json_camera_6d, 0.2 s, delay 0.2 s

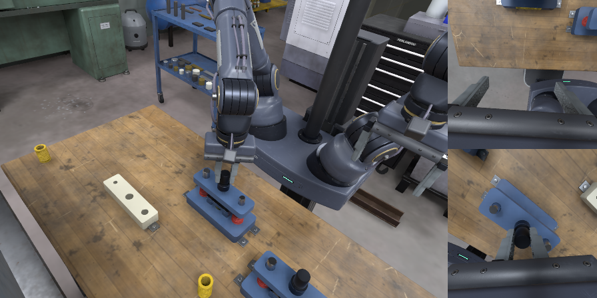R 2 70 685, -10 76 64, -99 -7 -8, 24. L 312 42 533, -9 76 65, -70 -51 50, 110. Base. Camera 636, 9 -76 -64
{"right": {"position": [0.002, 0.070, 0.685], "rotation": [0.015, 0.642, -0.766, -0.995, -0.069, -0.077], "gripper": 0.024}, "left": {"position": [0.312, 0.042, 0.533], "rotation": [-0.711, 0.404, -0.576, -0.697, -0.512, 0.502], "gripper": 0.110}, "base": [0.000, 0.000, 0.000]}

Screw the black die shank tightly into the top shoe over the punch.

{"right": {"position": [0.003, 0.069, 0.686], "rotation": [-0.774, 0.352, -0.526, -0.626, -0.552, 0.551], "gripper": 0.000}, "left": {"position": [0.312, 0.042, 0.533], "rotation": [-0.711, 0.403, -0.577, -0.697, -0.512, 0.502], "gripper": 0.110}, "base": [0.000, 0.000, 0.000]}
